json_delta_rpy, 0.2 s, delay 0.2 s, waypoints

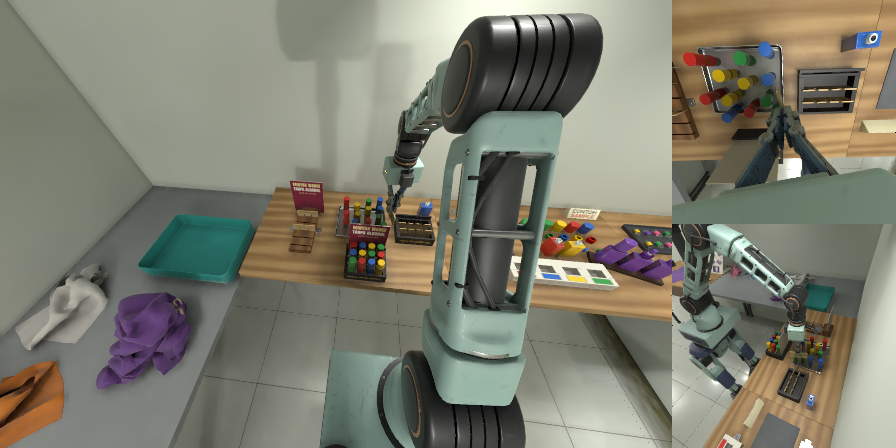R 551 17 143, 0 0 -100, 24 -97 0, 2. Base. Camera -3 144 679, 65 7 -76, 11 -99 0

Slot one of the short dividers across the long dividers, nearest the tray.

{"arm": {"position": {"x": 6.7, "y": -67.6, "z": -22.5}, "rotation": {"roll": -0.1, "pitch": 0.1, "yaw": -12.2}, "grip": 0.00}}
